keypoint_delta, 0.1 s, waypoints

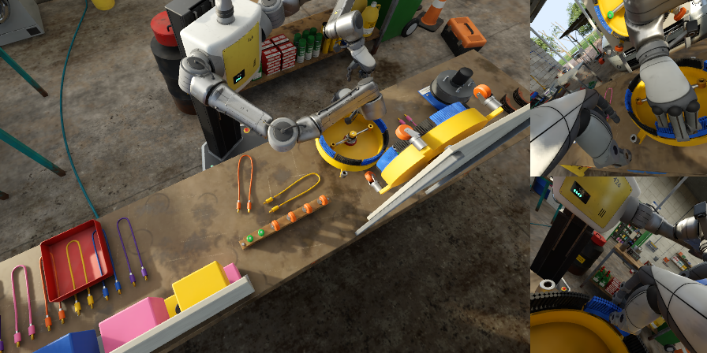R 313 889 773, -4 96 28, -46 -27 84, 5, tips 16 38 134, 26 58 135, 6 59 135, -11 47 60. L 389 812 846, 0 100 0, -80 0 60, 34, tips 13 -16 134, 16 -86 135, 7 -47 80, -11 -43 71. Base. Camera 1024, 0 90 44, 100 0 0

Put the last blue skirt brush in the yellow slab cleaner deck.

R489502525512503461516513455t494519493i498491496m500494497r500499500 L500500500496500502504500497t501500500i500501500m500500500r500500499 B500500500
